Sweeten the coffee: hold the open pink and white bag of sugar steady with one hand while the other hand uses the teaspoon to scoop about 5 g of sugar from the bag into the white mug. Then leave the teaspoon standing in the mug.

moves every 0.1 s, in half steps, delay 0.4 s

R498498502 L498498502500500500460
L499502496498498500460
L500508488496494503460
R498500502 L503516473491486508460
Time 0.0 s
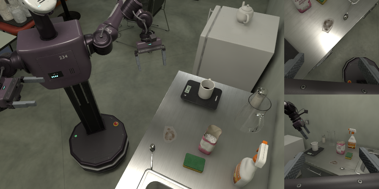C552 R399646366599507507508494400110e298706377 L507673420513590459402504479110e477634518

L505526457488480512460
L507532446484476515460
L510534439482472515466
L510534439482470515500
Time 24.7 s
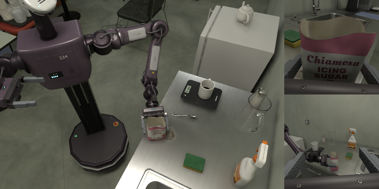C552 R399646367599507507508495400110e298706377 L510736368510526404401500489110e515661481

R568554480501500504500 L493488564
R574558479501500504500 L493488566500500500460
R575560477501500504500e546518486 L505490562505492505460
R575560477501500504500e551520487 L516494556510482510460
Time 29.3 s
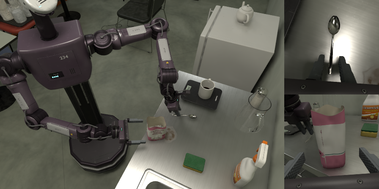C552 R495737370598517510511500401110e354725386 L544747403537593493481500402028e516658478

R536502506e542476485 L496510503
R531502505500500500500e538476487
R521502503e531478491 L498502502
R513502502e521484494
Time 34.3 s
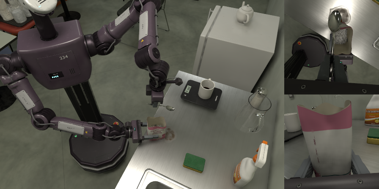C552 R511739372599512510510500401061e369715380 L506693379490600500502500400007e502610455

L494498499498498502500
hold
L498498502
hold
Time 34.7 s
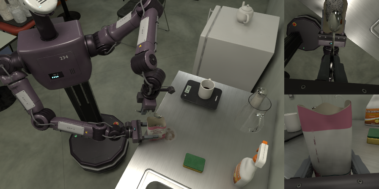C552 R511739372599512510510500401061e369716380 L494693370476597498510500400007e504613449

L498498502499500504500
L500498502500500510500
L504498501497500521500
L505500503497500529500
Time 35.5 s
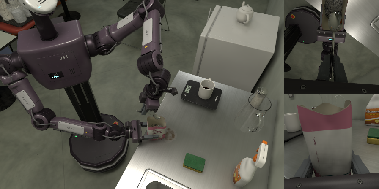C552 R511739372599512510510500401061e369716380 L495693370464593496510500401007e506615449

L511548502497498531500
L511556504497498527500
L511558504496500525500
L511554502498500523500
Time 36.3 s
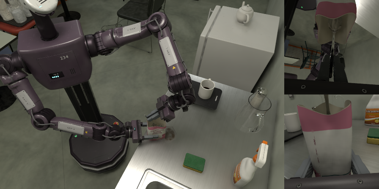C552 R511739372599512510510500400061e368716380 L500709371425566492510500401007e514631445

L511530502500500486500
L517524503502500475500
L511514504504500467500
L505504503504500463500
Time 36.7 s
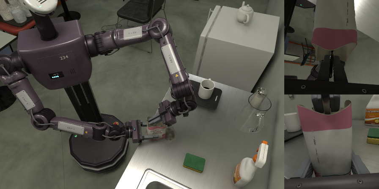C552 R511739372599512510510500401061e369716380 L502717371423564492510500401007e515636442

L494490501502500465500
R496498501 L484478501503500469500
L480474501503500469500
L480474501503500469500
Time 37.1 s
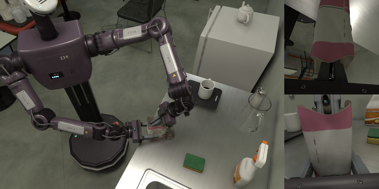C552 R511739372599512510510500401061e369716380 L505722371437577494510500401007e515634442

L478478500504500467500e487474496
L476484500504500463500
L476480500504500463500
L478472500504500463500
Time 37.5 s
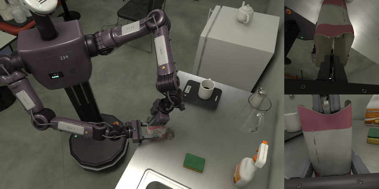C552 R511739372599512510510500401061e369715380 L502718371458590495510500401007e513628446

L480470499504500463500
L482474501504500465500
L484476501502500465500
L486478500502502467500e472476464
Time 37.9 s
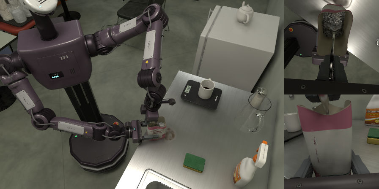C552 R511739372599512510510500401061e369715380 L498714371484599498511500401007e509622445

L488482500502500475500e482490469
L492490501502500486500e490498477
L494494503e494500487
L496496503502500498500e499502492
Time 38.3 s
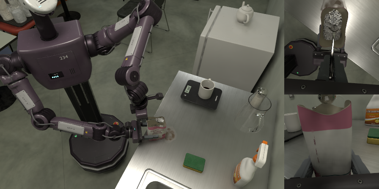C552 R511739372599512510510500401061e369715380 L494709370511599501510500401007e502612439

hold
hold
hold
hold
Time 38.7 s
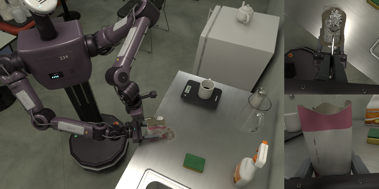C552 R511739372599512510510500401061e369715380 L493707370520598502510500401007e499611435

L506498509
L518496519500498500500
L536494534498496500500
L551494546498496500500
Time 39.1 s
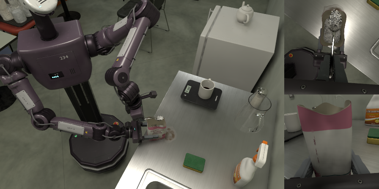C552 R511739372599512510510500401061e369715380 L493707370521598502510500401007e499611435

L560494555500496502500e514502558
L562492556500496502500e500488559
L562492556500494500500e498492557
L563494558500494500500e495494554
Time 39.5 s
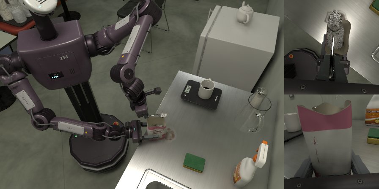C552 R511739372599512510510500401061e369715380 L499706375520598502512500401007e502612440

L564496556500496500500e492494548
L566496556500496500500e498502545
L564500556500494500500
L564502556502494500500
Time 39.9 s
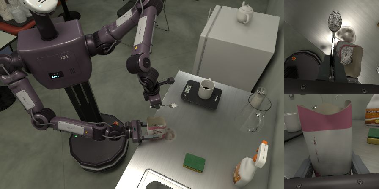C552 R511739372599512510510500401061e369715380 L514705388518598502516500401007e504612455

L566504556502496500500
L564506556500496500500
L564510556500496498500
L564512554500494498500
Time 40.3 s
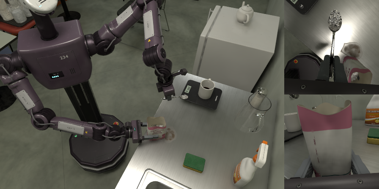C552 R511739372599512510510500401061e369715380 L529706400517599503519499402007e503613467

L566512552
L566512552502496498500
L564512554502496498500
L564512552498494500500
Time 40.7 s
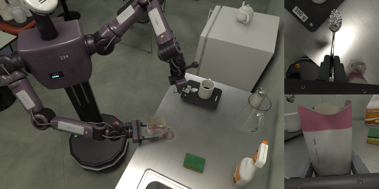C552 R511739372599512510510500401061e369715380 L544708412517599503522500402007e503616474

L558510543492490501500
L548508532487484504500
L531502515481480507500
L516496499477478510500
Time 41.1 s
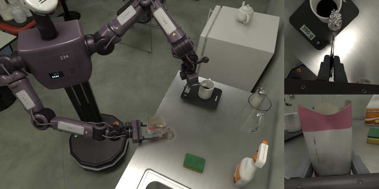C552 R511739372599512510510500401061e368715380 L559711424516599504526500403007e504618477

L507494491473476511500
L504494489473476511500
L505492491473476511500
L507492495473476511500
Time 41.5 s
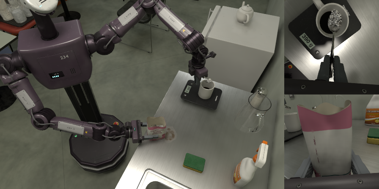C552 R511739372599512510510500401061e368715380 L568713429512599495538491408007e505622480

L506492497473478511500
L506492501473478511500
L509492503475476510500
L508490501475476510500
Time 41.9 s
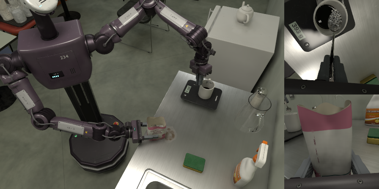C552 R511739372599512510510500401061e368715380 L570712426506597476555477420007e505627486

L506490501473476511500
L509490503473476511500
L509490505473476511500
L509490505473476511500
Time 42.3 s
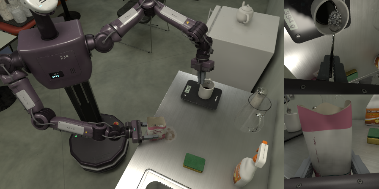C552 R511739372599512510510500401061e368715380 L573711426504591459571468437007e504632493

L509490505473476511500
L509488503475478510500
L509488503475478510500
L509490505477480508500
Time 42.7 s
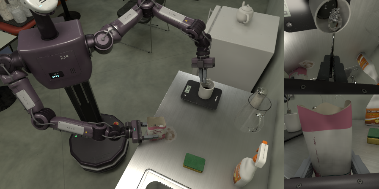C552 R511739372599513510510500401061e368715380 L575709427506581442583464458007e501637500

L507492503483484505500
L502494502489490504500
hold
hold
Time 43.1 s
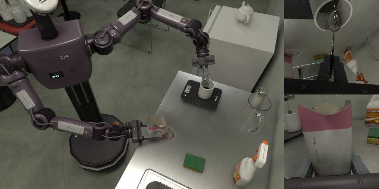C552 R511739372599513510510500401061e368715380 L578707427512569429592465481007e498644506

hold
hold
hold
hold
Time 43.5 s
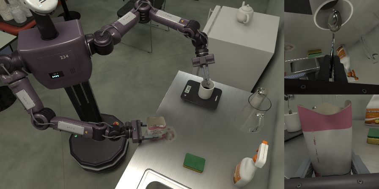C552 R511739372599513510510500401061e369715380 L579707427515564425593466489007e496648509

hold
hold
hold
L501502506497498505500
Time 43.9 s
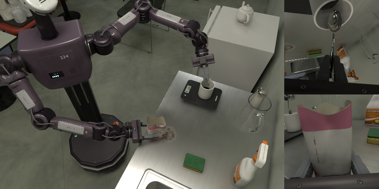C552 R511739372599513510510500401061e369715380 L579707427515564425593466489007e496648509

L506508509492498510500
L511516516486498515500
L514522522483500519500
L514526520485500517500
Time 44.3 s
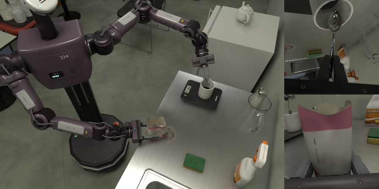C552 R511739372599513510510500401061e369715380 L579707427514564425593466489007e496648509

R498498502 L508530513488498512500
L503530508
L499528506
L499526504500500500500
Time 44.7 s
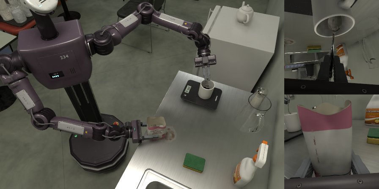C552 R511739372599513510510500401061e368715380 L583711431507557418597477493007e499652507

L499524504
L500518502
L498510502
L496504503
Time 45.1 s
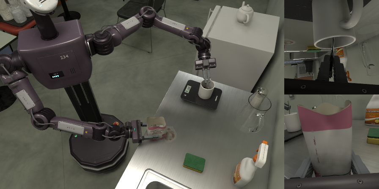C552 R511739372599513510510500401061e368715380 L584718432506554416598480494007e501656505

hold
hold
hold
hold
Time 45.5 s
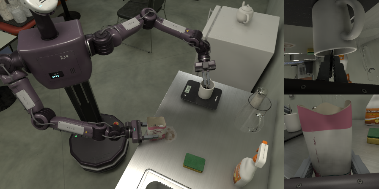C552 R511739372599513510510500401061e368715380 L584722432506554416598481494007e502658504

hold
R498498502500500500540 L498498500500500500511
R498498502500500500540
R498498502500500500540
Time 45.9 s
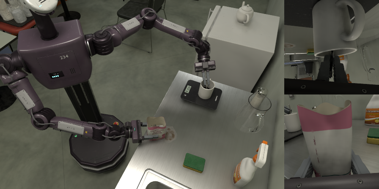C552 R511739372599513510510500401061e369715380 L584722433506554416598481494007e502658504

R498498502500500500540
R498498502500500500540
R496498501500500498534
hold
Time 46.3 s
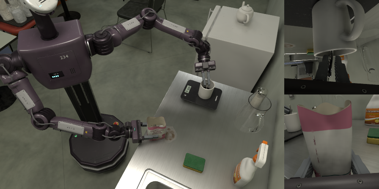C552 R511739372599513510510500401061e368715380 L584722432506554416598481494018e502658503

R496498499500500500500
L496496503
hold
hold
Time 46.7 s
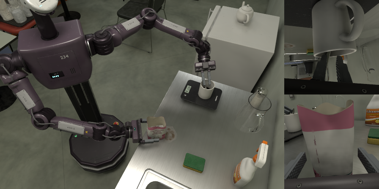C552 R511739372599512510510500401110e369715380 L584722433506554416598481494018e502658504

R490496502 L497494507
R478496500 L496486513
R459494499 L494476523
R445490497 L493470532
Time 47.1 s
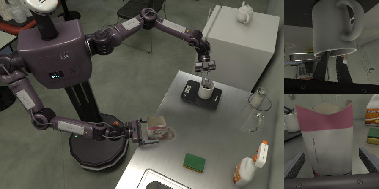C552 R511739372599512510510500401110e369715380 L584722433506554416598481494018e502658504

R436488495 L492464538
R434486493500500500500 L493462540
R432480492501504504500 L488464537499502496500
R429474488501508508500 L483466529500506490500
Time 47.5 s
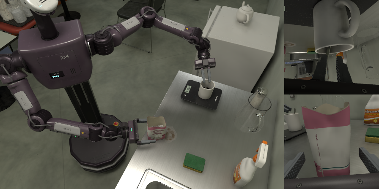C552 R505738372599512510510500401110e364717379 L584719436506554416598481494018e501657505

R428462480502512510500 L469474511501510480500
R428454472502516514500 L458482493501514469500
R428452472501516516500e444492491 L451488484502514465500
R426452472501518516500 L452492482502514465500
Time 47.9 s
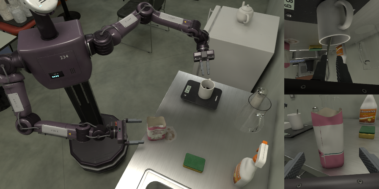C552 R491735369599515508508501400110e349719376 L582712444506554416597478493018e497652508

R426452472503518516500 L454494482500516467500
R428450470503518518500 L454494482500516467500
R428450470501518518500 L454496482502514467500
R428452470501518516500 L454496480502514467500
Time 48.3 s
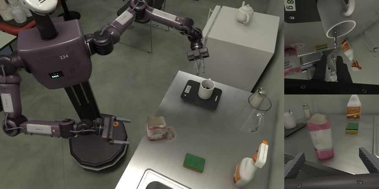C552 R475725363597525496496502400110e334718374 L574708442510554416589457483018e489650515

R430454471501516516500 L454496480500516467500
R435458475503516516500 L456498481500516465540
R452468482502512512500 L458502481502514465540
R472480489501508506500 L458502479502514467540
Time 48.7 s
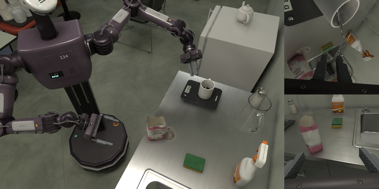C552 R459715357591538484482501402110e323713370 L564708438514552416573437473018e481648520

R487490494501504504500 L457504477500514467540
L459506477500516467540
L460506479502516467540
L460508479502514467540
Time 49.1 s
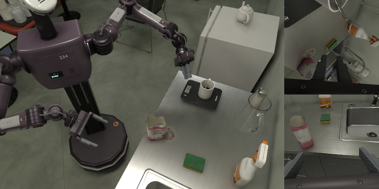C552 R447707352585546475472500404110e318707365 L555708433518550415551421465019e474646523

L459508477500514467540e496488499
L459510477500516467540e503482495
R496498501 L461512476502516465540e510474490
L463512474502514465526e521464482
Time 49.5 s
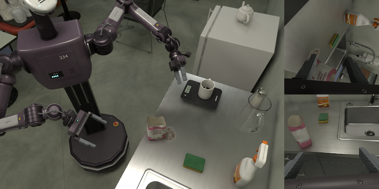C552 R447706351584547474470500404110e318706364 L547710427520547414525413458058e470645524

L461512476500514467500e530460475
L461512476500516467500e537462469
L461512476500514467500e539468467
L461512474500514467500e536484473
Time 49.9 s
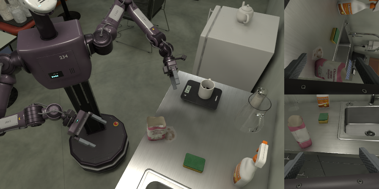C552 R446706351584547474471500404110e318706364 L539712422521543412497410456105e470641523

L463512476502514467500
L463512476502516465500
L465514476500516465500
L465514474500514467500
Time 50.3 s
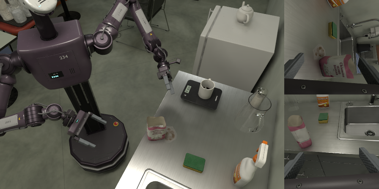C552 R446706351584547474471500404110e318706364 L531715416522538410470415457110e478633517

L469514471500514467500
L471516471502516467500
L471518473502516467500
L473516472500514467500
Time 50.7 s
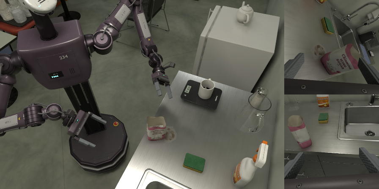C552 R446706351584547474471500404110e318706364 L523719410520534408444427460110e484634514

L475516470500514467500
L476518470502514465500
L478520469502514465500
L480518469502516467500e530534475
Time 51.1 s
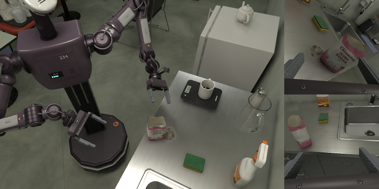C552 R446706351584547474471500404110e318706364 L517723403518531407424445467110e491638510

L478518469502516467500
L480518469500514467500
L481520471501514469500
L481516473501514471500
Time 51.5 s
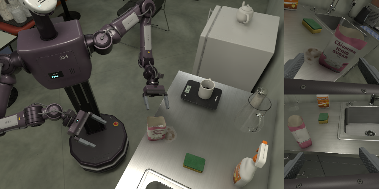C552 R446706351584547474471500404110e318706364 L513727396515528405409467475110e499644505

L486512480502510477500
L490506490502504486500
L493502497499502494500
hold
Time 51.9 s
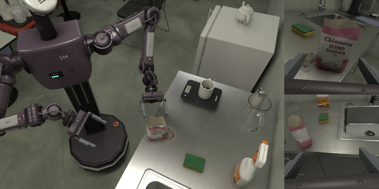C552 R446706351584547474471500404110e318706364 L509732389511526404401491486110e506650498

L498498500500500500500
hold
hold
hold
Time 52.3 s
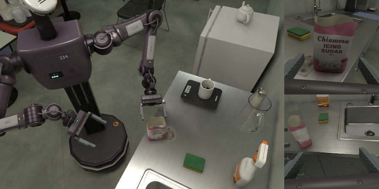C552 R446706351584547474471500404110e318706364 L508733386510526404401500490110e508653494

R498498502
R499498504
hold
R496500503
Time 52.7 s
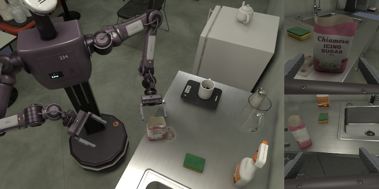C552 R446706351584547474471500404110e318706364 L508733386510526404401500490110e509653494

hold
hold
L499500496
L500502486
